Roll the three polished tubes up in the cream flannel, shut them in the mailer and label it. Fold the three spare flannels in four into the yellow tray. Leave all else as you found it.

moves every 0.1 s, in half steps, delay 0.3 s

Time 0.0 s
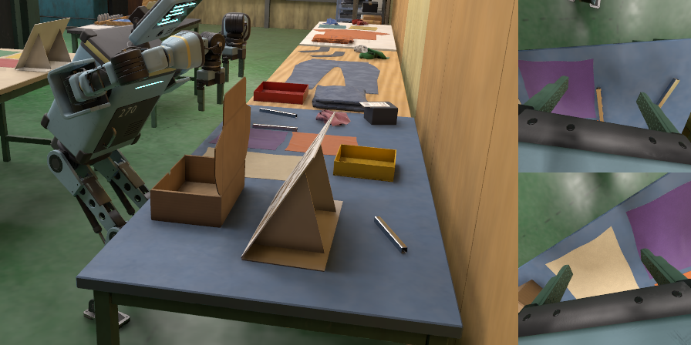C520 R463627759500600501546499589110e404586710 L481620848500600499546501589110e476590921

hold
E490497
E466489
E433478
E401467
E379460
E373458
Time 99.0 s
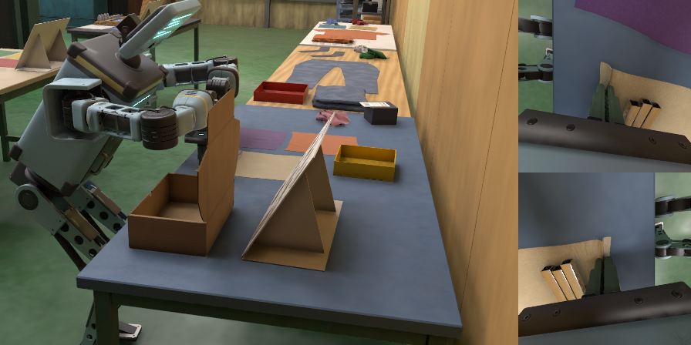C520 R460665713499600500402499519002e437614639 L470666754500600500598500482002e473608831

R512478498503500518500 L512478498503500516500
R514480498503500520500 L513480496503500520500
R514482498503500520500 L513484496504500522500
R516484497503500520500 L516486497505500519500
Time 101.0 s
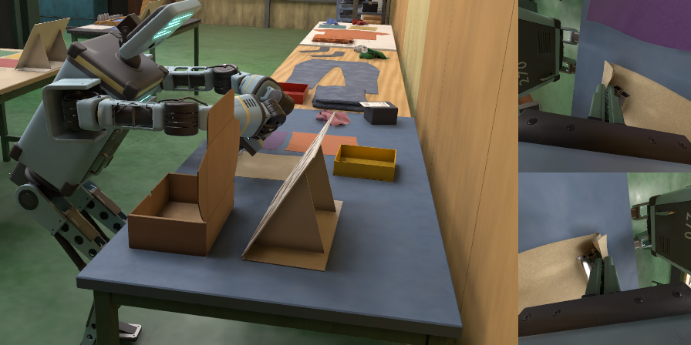C520 R477657710430570514431428513002e450612664 L486658751429569514568572487002e473610799

R504502499501500504500e505492515 Le491488471
Re501498504 L502500502
L500500502
hold
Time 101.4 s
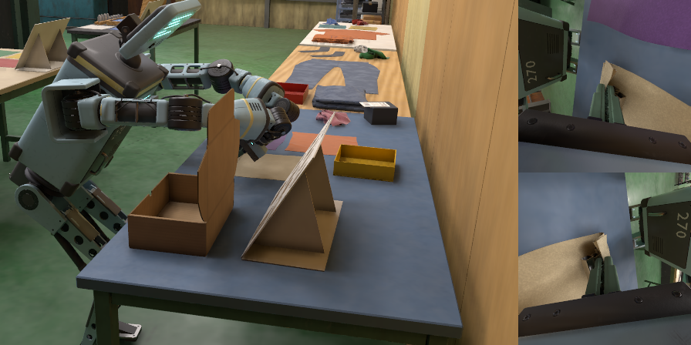C520 R478659710425565514436424512002e451610668 L487659751425564514563577488002e471606791

hold
R498498500500500502510 L496496501502500500510
R494494501500500502517 L494494501500500500517e502496514
R492492501 L494492501e505498515
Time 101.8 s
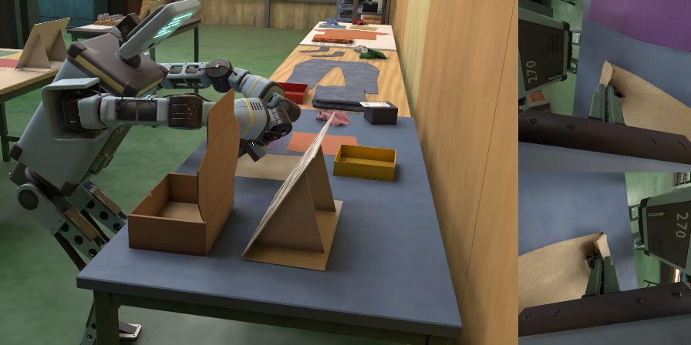C520 R478659710425565514436424512002e451610668 L487659751425564514563577488002e471606791

R494492501500500500510 L494492501500500500510e503498516
R494490501 L494490501e502494512
R494494501500500500509 L492494501500500500509e504496511
R494494501 L494494501e504500511
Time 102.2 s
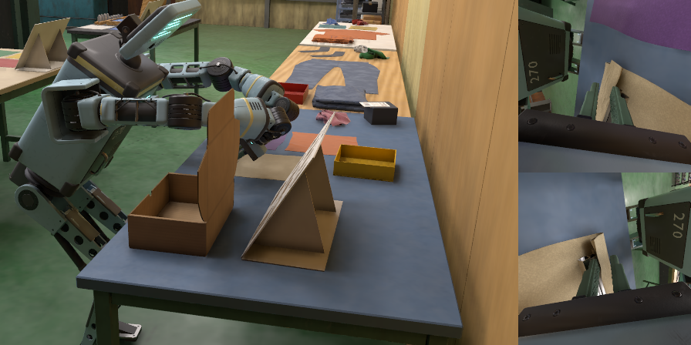C520 R477657710425564514437423512029e450609667 L486658751425565514563576488029e471605793

R494492501500500500510 L494492501500500500510e502500514
R494490501 L494490501e504500511
R494494501 L494494503
L496496503
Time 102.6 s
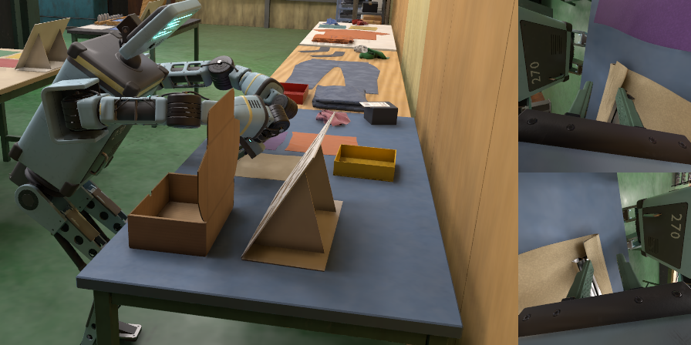C520 R475655710425564514437423512048e450607666 L485656752425565514564576488048e472604796

hold
hold
hold
R496496503498500488500 L496496499498500490500
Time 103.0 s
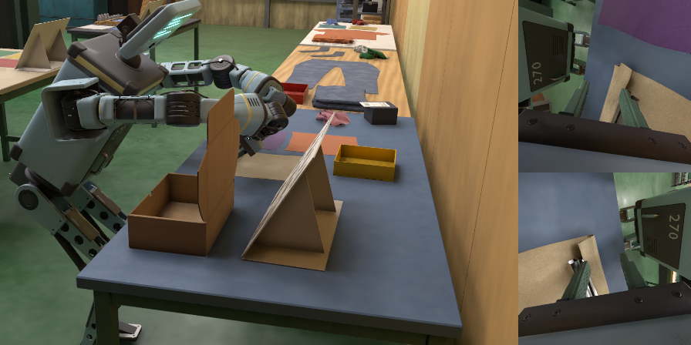C520 R475654710425564514437423512048e449606665 L484655752425565514563576488048e472604798

R493492505496500478503 L491492497496500478500
R489490506496500474500e481458471 L488490498496500474500
R491494506496500474500 L488494498494500475503
R491496506496500474500 L489498498494500475500
R491498506496500474500 L489498498496500474500e496476537
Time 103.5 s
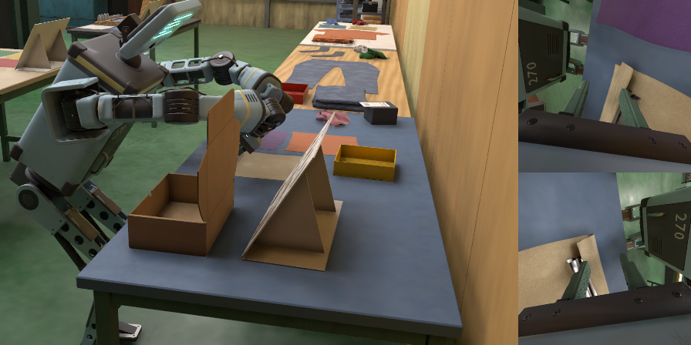C520 R474653711432572513429431513051e447601660 L483654751432572513571569487048e472597803

R491500506496500474500 L488498498496500474500
R491500508496500474500 L489502498494500475500
R489504508495500472503 L488504498494500475500
R487506508495500470500 L486506500495500472503
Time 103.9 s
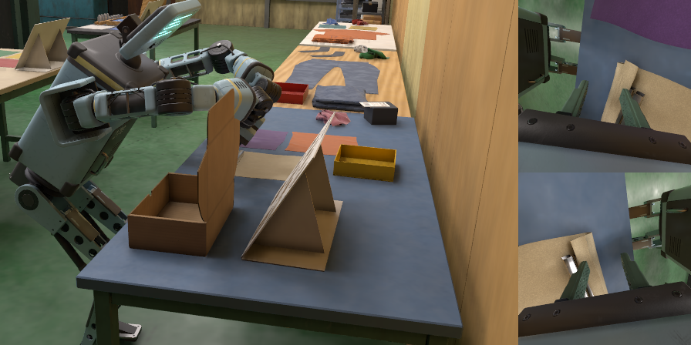C520 R472653712448585510417447515051e443594655 L480653751448585510583553484051e471590811

R485508507495500470500e479470483 L482510501495500470500
R483510507495500470500e479468485 L482512499493500471500e491484532
R485512507495500470500e480470489 L484512501493500471500
R487514508495500470500e485478492 L486514500493500471500
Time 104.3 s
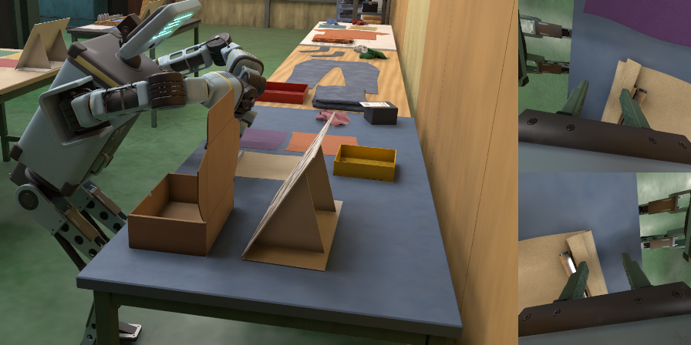C520 R469654714467594507407467517054e438588650 L477654751467594507592534482054e468583817

R493512505495500470503 L492514499495500470500e492486515
R496512501496500474500e491492493 L496512499495500472500e499500516
R500512500497500484500e499508492 L500512500497500482503e502506510
R502510500e505518495 L502510502e502506502
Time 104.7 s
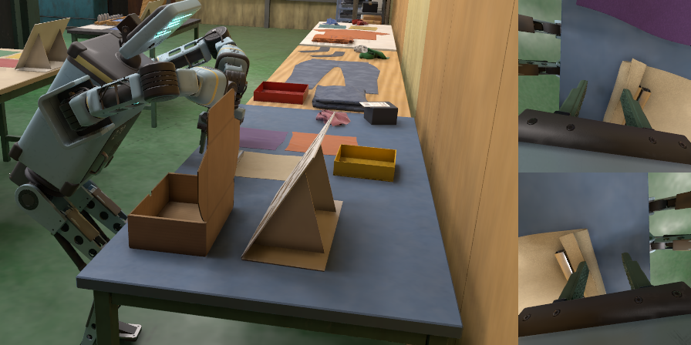C520 R466657716490599502402490518054e434583648 L474657750489599502598511481054e466580822

R502510500e506514499 L502510500e502504500
R500510500e504508501 L500510500
R498510500e504508501 L498510500
R500510500 L500510500
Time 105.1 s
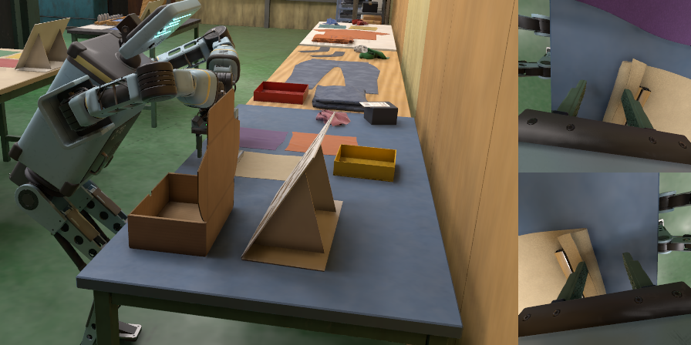C520 R466659716500600501402500518057e435585647 L474659750500600500598500481057e466581823

R500506500
L500502500
hold
hold
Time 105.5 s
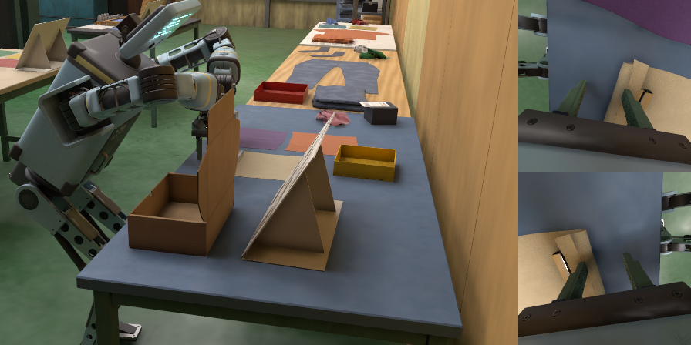C520 R466661716500600501402500518057e435586647 L474661750500600500598500481057e467582823

R500502500 L500502500
R502502500 L502504500
R506502499 L506504499
R512502498 L510502498
R514502498 L514502498
R514502498 L516504497
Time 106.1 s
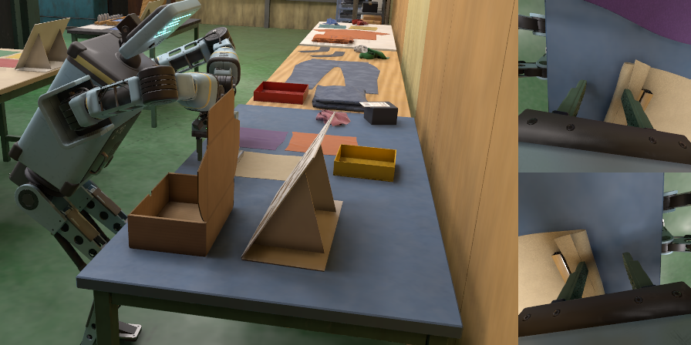C520 R466661716500600501402500518057e435586647 L474661750500600500598500481057e467582822

R514502498 L514502498
R514502498 L514502498
R514502498 L513504496
R514502498 L514504498
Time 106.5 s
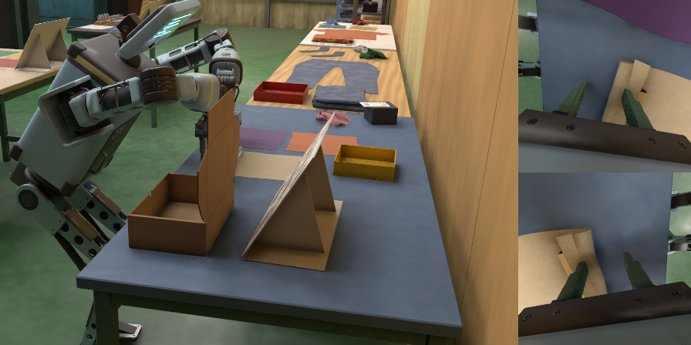C520 R469661715500600501402500518057e436587647 L477661750500600500598500481057e467583822

hold
L504502499
hold
hold
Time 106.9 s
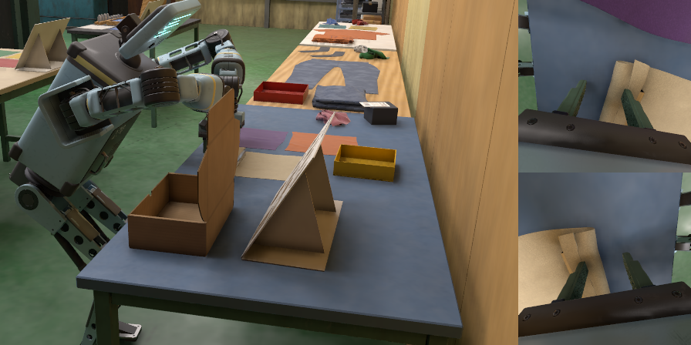C520 R472661715500600501402500518057e436588648 L479661749500600500598500481057e468584822

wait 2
R508502499 L506502499
R514502498 L512502498
R514502498 L516502497
R513502496 L515502495
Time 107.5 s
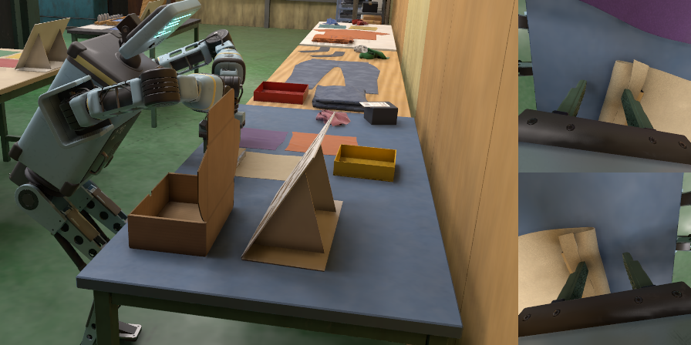C520 R472661715500600501402500518057e437588648 L480661749500600500598500481057e468584821

R515502495498500500500 L513502496
R516502497 L513502496
R514502498500500500500e501496506 L514502498e501500494
R514502498 L516502497e499498496
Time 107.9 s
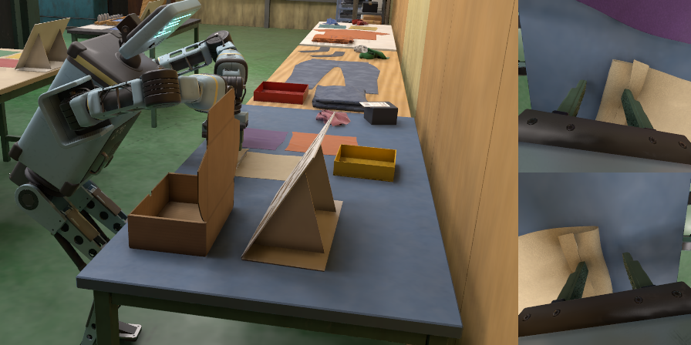C520 R475661714500600501402500518057e437589648 L483661749500600500598500481057e468585821

R516502497 L516502497
R516502497 L515502495
R513502496 L515502495
R513502496 L514502498
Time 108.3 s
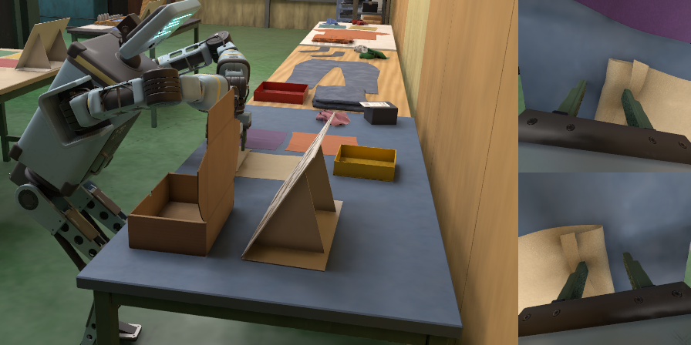C520 R478661713500600500402500518057e438588649 L486661748500600500598500481057e469585819

R514502498 L514502498
R514502498 L514502498
L508502499
hold
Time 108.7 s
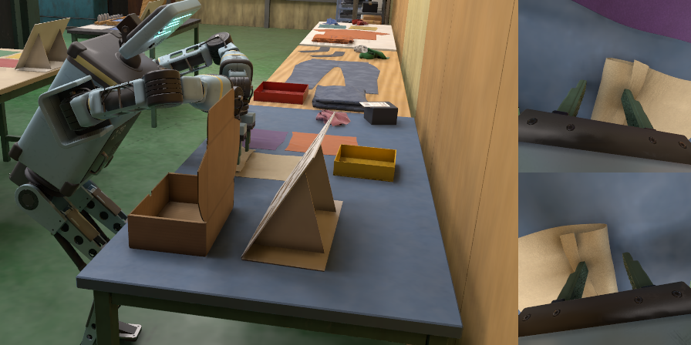C520 R481661713500600500402500518057e439589650 L489661747500600500598500481057e469586818

hold
R502490500 L502492500
R504480499 L502482500
R504478499 L504478499
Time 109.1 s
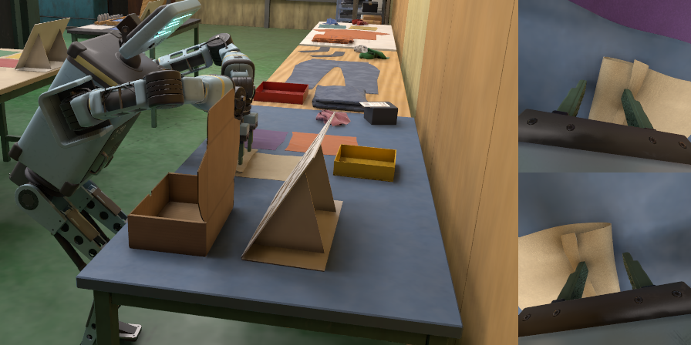C520 R482661713500600500402500518057e439590650 L490661747500600500598500481057e469587818

R506484499500500500493 L506482499498500500496
R517488495 L518486497
R533492490500500500487 L534492494500500500496e502502486
R552496485 L553494491e504508475
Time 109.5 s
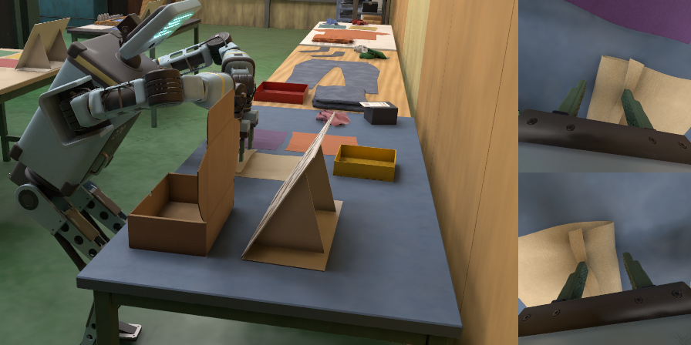C520 R483657712500600500402500518057e438588650 L491658747500600500598500481057e469585819

R570496480500500500494 L571494490500500500496e507518470
R579496476 L583494490e508524462
R583496476500500498493 L585496490500500500496e504524455
R577498477 L579498489
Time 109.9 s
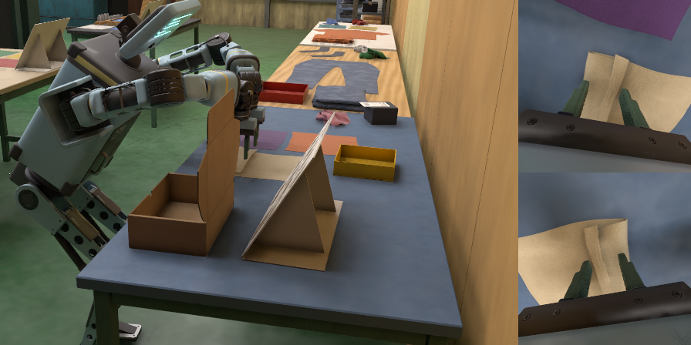C520 R492656710500600500402500518037e441590654 L500656746500600500598500481045e470588814

R568498480 L569500490500500498496
R556502484e519512539 L559502492
R548502486 L552502493500500498496
R544504486 L545504492
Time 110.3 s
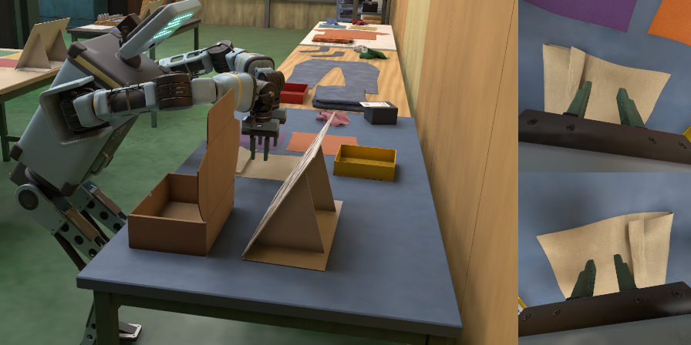C520 R509655705500600501402500518030e446595662 L518655744499600500598501481037e471594803

R541508489498500500497 L539508493500500498496
R531508493 L532508495
R523506494 L526508496
R519506493 L522506496
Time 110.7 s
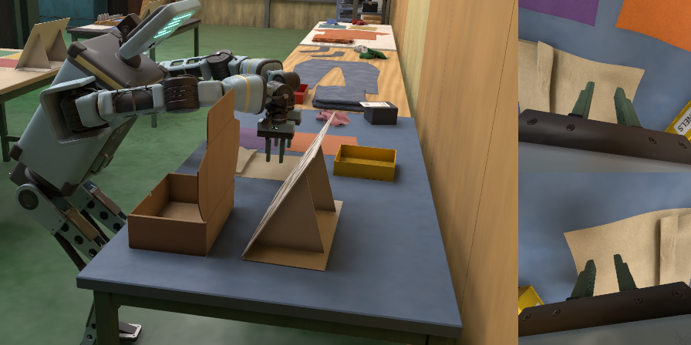C520 R520656701500600501402500518029e450599671 L529656743500600500598500481029e470601792

R519508495 L516506497500500500497
R523512494 L506504499
R521512494
R512506498500500498500
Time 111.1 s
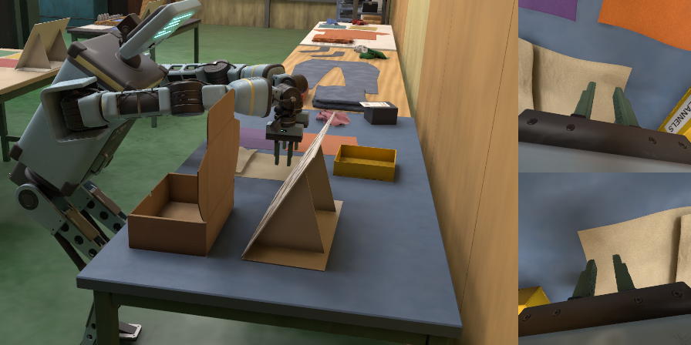C520 R525658700500600500402500518027e452603677 L534658742500600500598500481026e466608779

R504502499
hold
hold
R498500502
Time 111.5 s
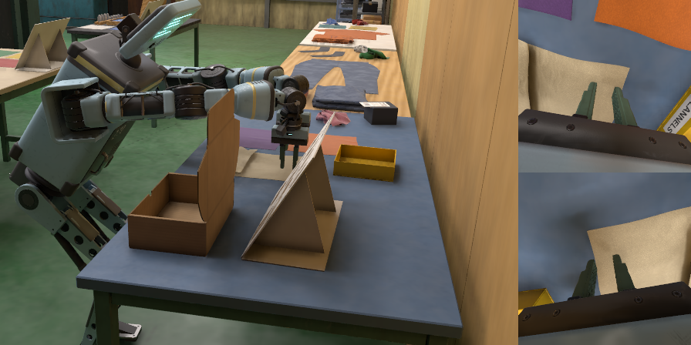C520 R528660699500600500402500518027e453605682 L534658742500600500598500481026e466608778

R496500501 L496500501 B502500500
R492500501 L490500502 B504500500
R488502502 L487500504 B507500500
R482502503 L483502505 B509500500
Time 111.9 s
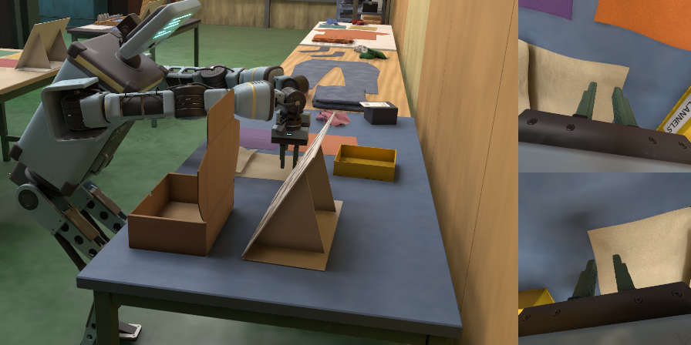C520 R528660699500600500402500518027e453605680 L534658742500600500598500481026e467607781

R480500503 L481500505 B510500500
R478500504 L478500504 B511499500
R478500504 L478500504e503476528 B511499500
R478502504e492484477 L478502504e504480524 B511500500
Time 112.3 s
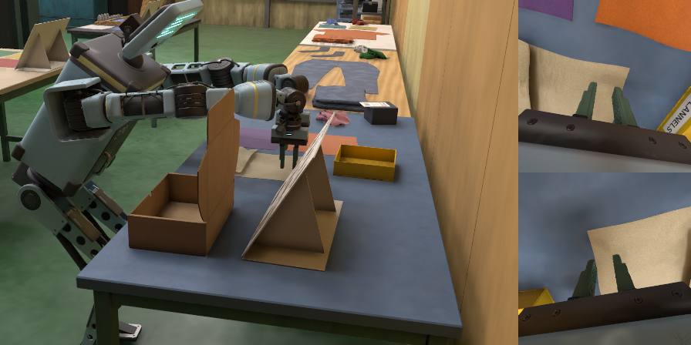C520 R528660699500600500402500518027e454603675 L534658742500600500598500481026e473603789

R478500504 L479500506 B511500500
R483498505 L483498507 B510500500
R486502502 L486500502 B508500500
R490500500 L488500500 B505500500
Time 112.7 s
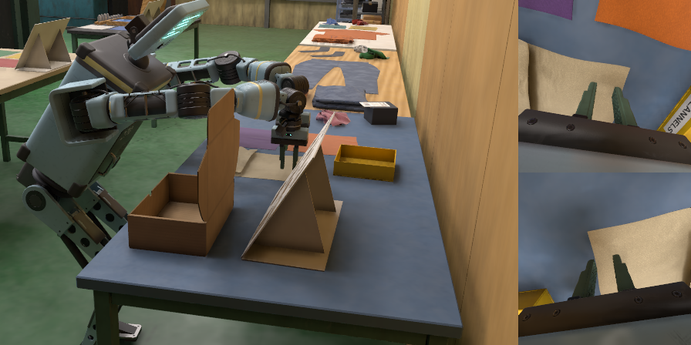C520 R528660699501600500402501518027e458599666 L534658742500600500598500481026e480598797

R492498501 B503500500
L496498503
hold
hold
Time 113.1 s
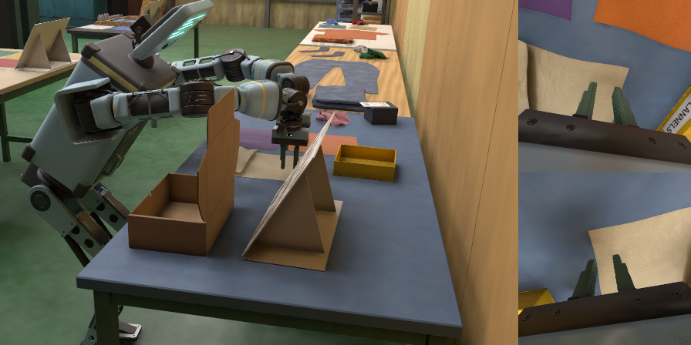C520 R529660699500600500402500518027e460599664 L534658742500600500598500481026e483597799

hold
R498508500 L506510499
R496514501 L514520498
R496516499 L516524497
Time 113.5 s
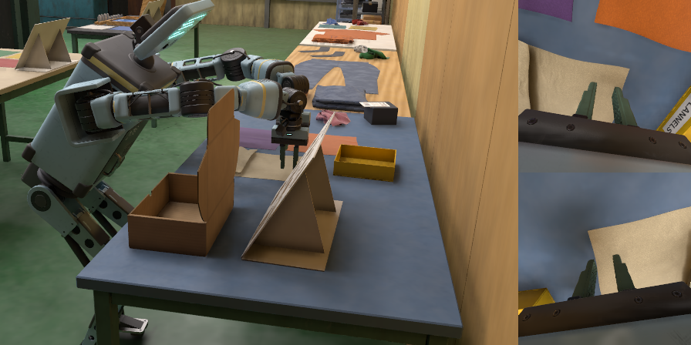C520 R529660699500600500402500518027e460599664 L534658742500600500598500481026e483597799

R498514498 L514520500
R498512498 L510518498
R498512500 L506514499
R498510500 L502512500
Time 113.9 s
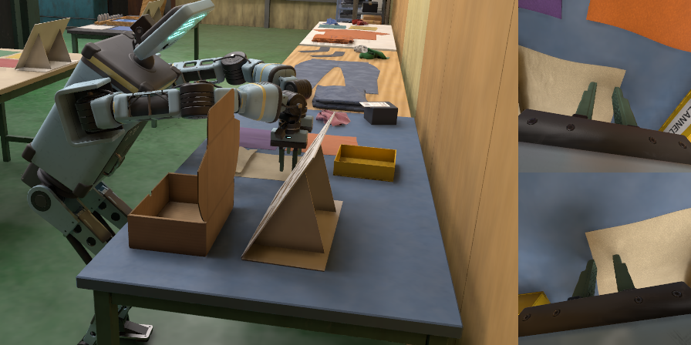C520 R528663699500600500402500518027e460600663 L537662742500600500598500481026e483601797

R500508500 L502510500
R500506498 L500508500
R500506500 L500508500
R500504500
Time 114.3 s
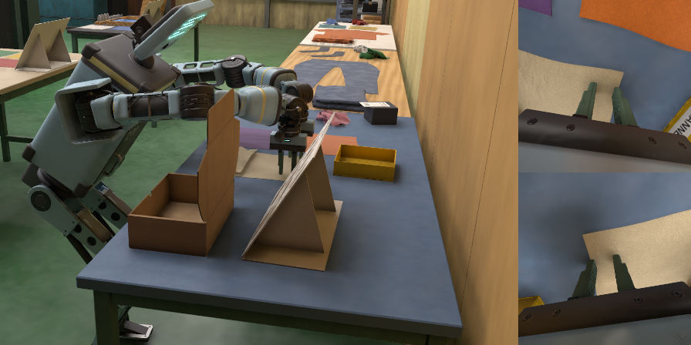C520 R528665699500600500402500518027e460601662 L538665742500600500598500481026e483603796

R500504500 L500504500
R502502500500500502497
R500502500500500502508
hold
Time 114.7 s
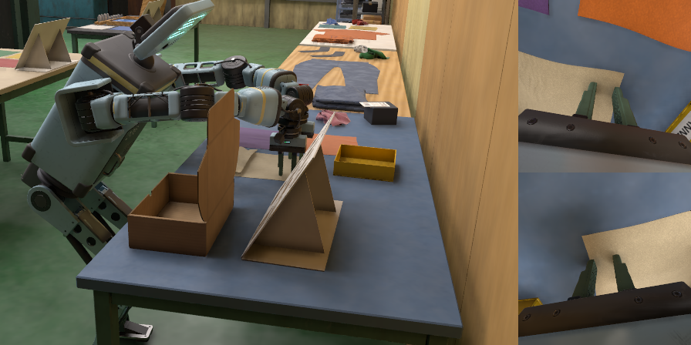C520 R527666699501600500402501518027e460601662 L538666742500600500598500481026e483603796

R500502500
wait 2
R500502500500500500497 L498504500500500500496
R498502500500500500491 L496504503
R496502501 L496504503500500502496
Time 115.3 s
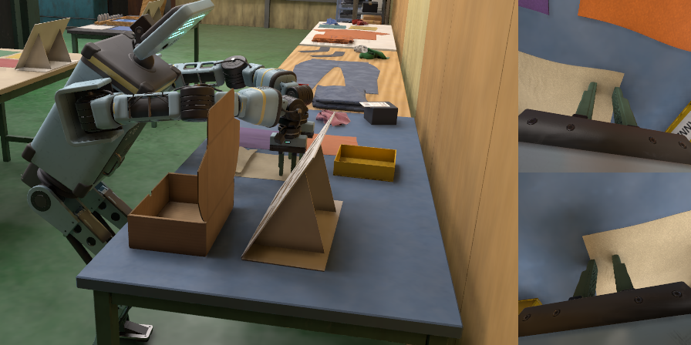C520 R527666699500600500402500518025e460602662 L538666742500600500598500481026e483603796

R494502501500500500497 L496504501
L494504501500500500496
R496502501500500500497 L494504501
R496502501 L496504501500500502496
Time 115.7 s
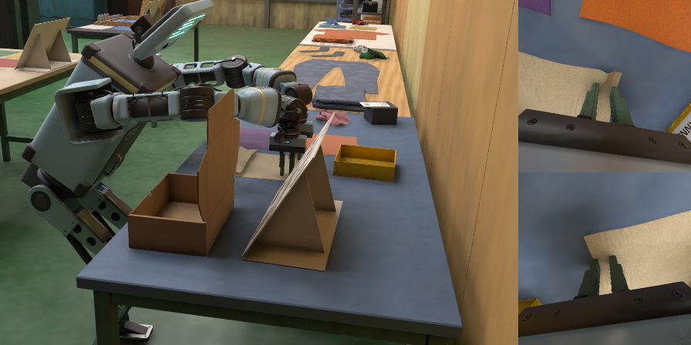C520 R527666699500600500402500519013e460601661 L538666742500600500598500481019e484603796

R496502501500500502497 L494504501
R494502501 L494504501502500500497
R494502501500500500497 L496504501
R496502501 L496504503500500500497
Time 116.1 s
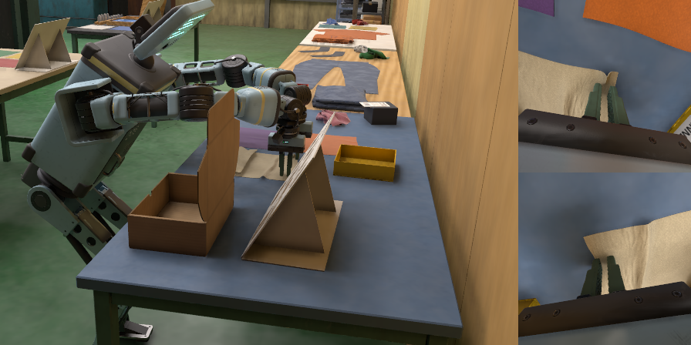C520 R526666699500600500402500519005e459601661 L537666742500600499598500481012e484602798

R496502501500500500507 L496504503
L496504503500500502500
L498504500500500502505
L500504500
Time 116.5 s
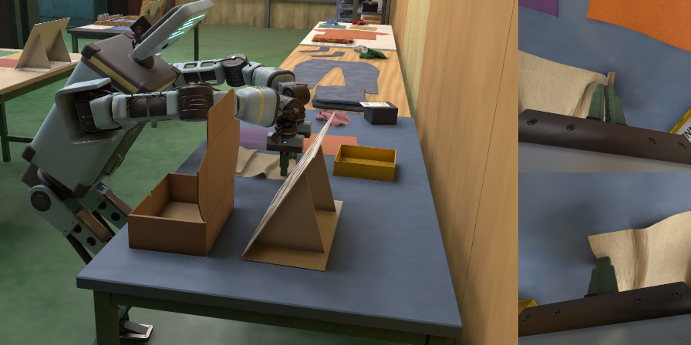C520 R525666700500600500402500519000e459601660 L536666742501600500598499481002e484602799

R500502498500500500497 L500504502500500500503
L500504502500500500497
hold
R502502500500500500506 L500504500502500500505
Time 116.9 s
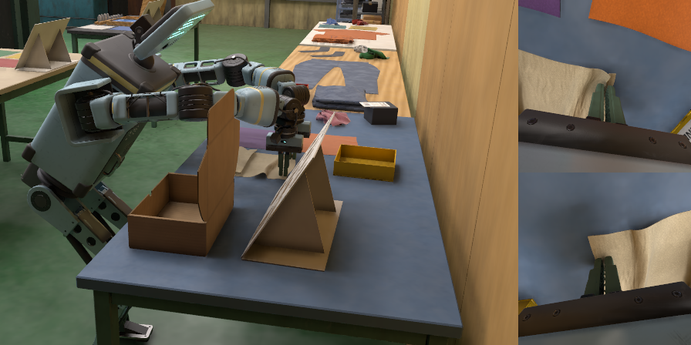C520 R525666700500600500402500519004e459601660 L535666742500600500598500481004e484602799

hold
L500504502500500500497
hold
L502504500500500502505
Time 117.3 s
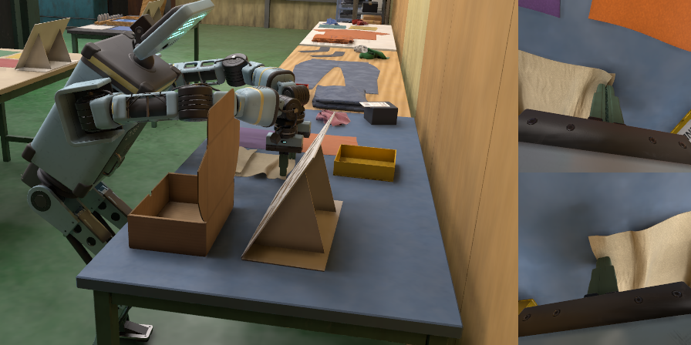C520 R525666700500600500402500519002e459601660 L535666742500600500598500481003e484602799

L500504500500500502497
hold
hold
L502504502502500500505
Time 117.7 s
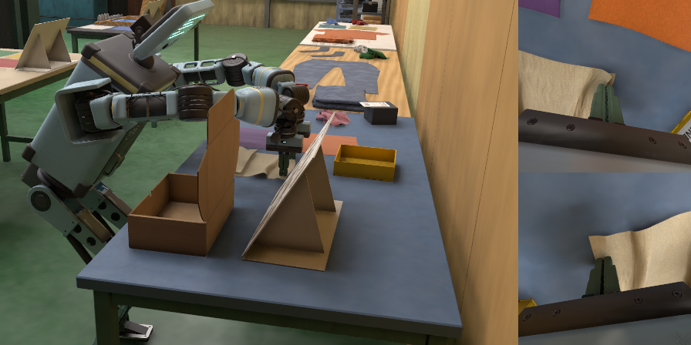C520 R525666700500600500402500519002e459601660 L535666742500600500598500481004e484602799

hold
hold
hold
hold
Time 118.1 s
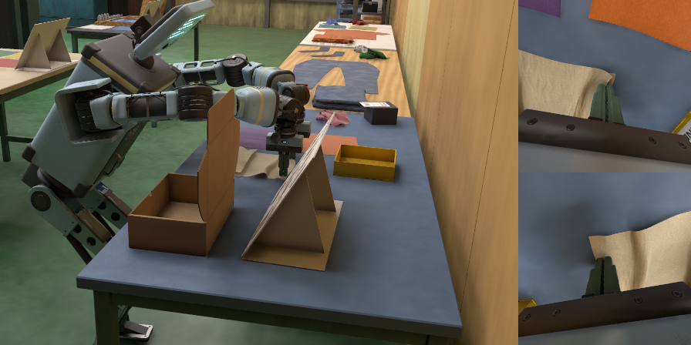C520 R525666700500600500402500519002e459601660 L535666742500600500598500481002e484602799

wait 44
R498486500 L496486503
R494470501 L492470501e495472505
R488460502500500500495 L488460502
R484460503e493474495 L482460501
R483462505e491470495 L480464503
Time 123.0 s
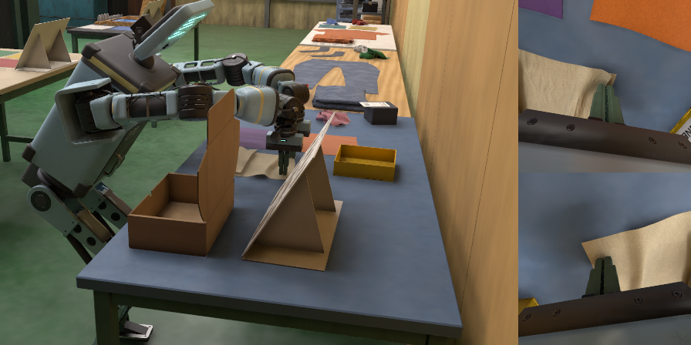C520 R524663700500600500402500519002e458599659 L535663742500600500598500481002e483599799

R481464505 L479464506
R476462504500500498500 L477462506500498498500
R470460505499500496500 L470462505499498496500
R465460506499500494500 L465460508499500494500
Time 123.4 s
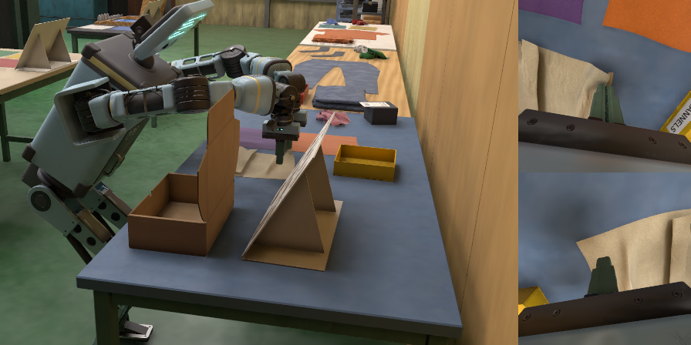C520 R520654701500600500402500518000e456593657 L530654743500600500598500481002e482593803

R461462507499500494500 L459462509499500494500
R457468509499500496500e474468478 L457468509499500494500e486464535
R453476510499500496500 L455474510499500496500e483464533
R453482508499500494500 L453480510499500496500
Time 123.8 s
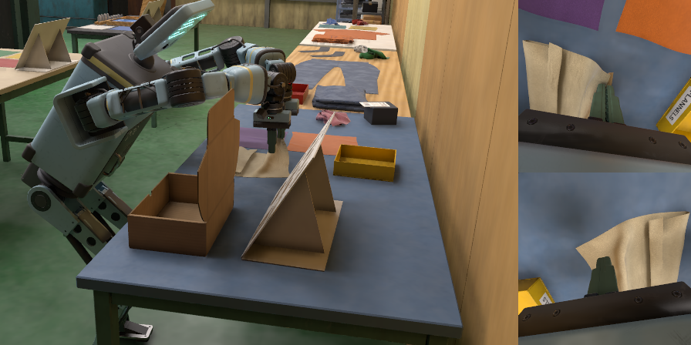C520 R514646702504600500402504519000e453589653 L524647744504600499598496482002e481588808

R451486508499500492500 L451486510499500494500
R449488509499500492500 L449490511499500492500
R447490511499500494500 L447490511499500492500e494496537
R447492513499500494500e486504478 L447492511499500494500e502510536
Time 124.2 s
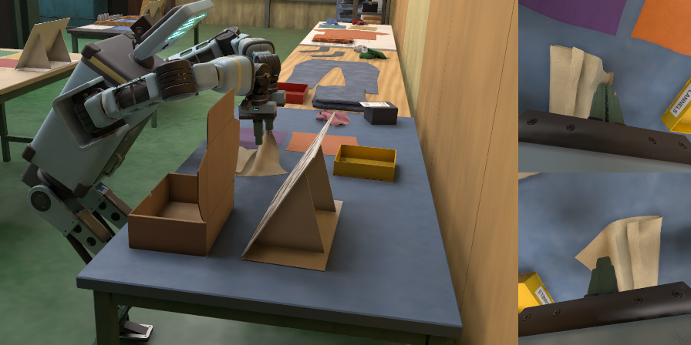C520 R502641704510599498402510519000e445581647 L512641746509600498598491482002e477579818

R449496511499500494500e492520475 L449496513499500494500e503512530
R451504508499500494500e494520477 L451504510499500492500e498506525
R451510508499500492500e491510483 L451510510499500492500e500508522
R451518510499500492500 L451516510499500492500e503514520
